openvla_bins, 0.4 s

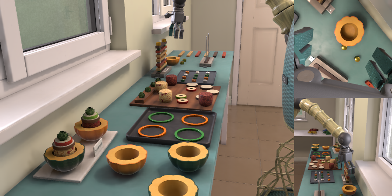R 173 -366 1874, -7 96 28, -19 -29 94, 112. Camera 431, -4 -95 -32

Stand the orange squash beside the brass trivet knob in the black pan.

124 124 142 126 105 126 255
